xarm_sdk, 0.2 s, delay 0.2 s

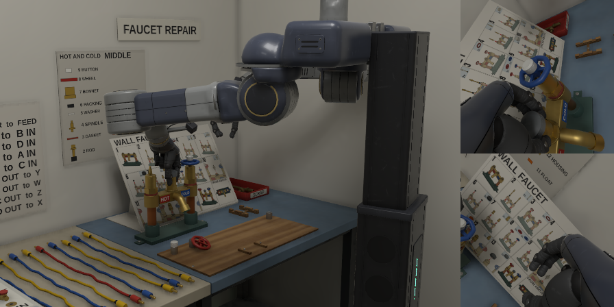R 491 -303 1091, 0 0 -100, 100 4 0, 30, tips 15 24 124, 24 69 125, 7 69 125, -10 40 66, -22 39 60. L 541 -80 984, -1 -1 -100, -36 93 0, 21, tips 15 -29 124, 24 -65 125, 6 -66 125, -10 -41 57, -22 -41 51. Base. Camera -394 1159 1380, 50 -84 -20, -86 -51 0
right.set_servo_cartesian([491.1, -303.5, 1091.4, 179.8, -0.2, 92.3])
right.set_gripper_position(263)
right.move_thumb(15.1, 24.4, 124.2)
right.move_index(23.8, 68.9, 124.9)
right.move_middle(6.7, 69.2, 125.1)
right.move_ring(-10.3, 40.0, 65.8)
right.move_little(-21.6, 39.2, 59.9)
left.set_servo_cartesian([541.5, -80.3, 984.1, -179.9, -0.5, -158.8])
left.set_gripper_position(189)
left.move_thumb(15.5, -28.9, 124.0)
left.move_index(23.8, -64.9, 125.2)
left.move_middle(6.4, -65.5, 125.1)
left.move_ring(-9.8, -41.5, 56.8)
left.move_little(-21.7, -41.0, 51.2)
base.move(0.0, 0.0, 0.0)

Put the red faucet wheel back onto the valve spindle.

right.set_servo_cartesian([491.2, -304.0, 1091.3, 179.8, -0.2, 92.3])
right.move_thumb(15.0, 24.5, 124.3)
right.move_index(23.7, 68.4, 124.9)
right.move_ring(-10.4, 40.2, 65.4)
right.move_little(-21.1, 39.6, 59.2)
left.set_servo_cartesian([541.8, -80.7, 984.3, -179.7, -0.3, -160.4])
left.set_gripper_position(65)
left.move_thumb(15.9, -34.3, 122.5)
left.move_index(23.3, -61.9, 124.7)
left.move_middle(6.5, -62.5, 124.1)
left.move_ring(-10.3, -42.6, 55.9)
left.move_little(-21.7, -42.1, 51.1)
base.move(0.1, 0.0, 0.0)
